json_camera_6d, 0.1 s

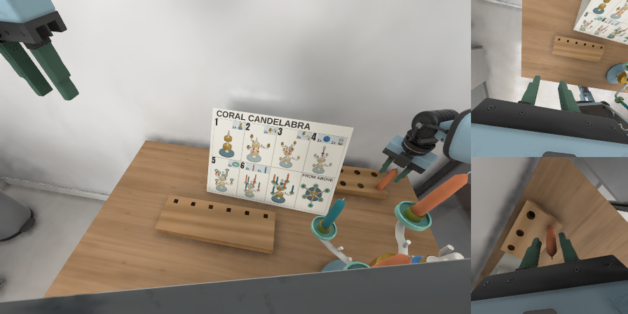R 503 55 688, 0 67 75, 63 58 -52, 37. L -265 -101 309, 0 66 75, 97 18 -16, 37. Base. Camera 667, 0 -66 -75
{"right": {"position": [0.503, 0.055, 0.688], "rotation": [0.774, -0.475, 0.419, 0.634, 0.575, -0.518], "gripper": 0.037}, "left": {"position": [-0.265, -0.101, 0.309], "rotation": [0.236, -0.731, 0.640, 0.972, 0.178, -0.155], "gripper": 0.037}, "base": [0.000, 0.000, 0.000]}

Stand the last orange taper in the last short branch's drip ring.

{"right": {"position": [0.503, 0.069, 0.702], "rotation": [0.773, -0.476, 0.419, 0.634, 0.576, -0.516], "gripper": 0.037}, "left": {"position": [-0.265, -0.101, 0.309], "rotation": [0.236, -0.731, 0.640, 0.972, 0.178, -0.155], "gripper": 0.037}, "base": [0.000, 0.000, 0.000]}
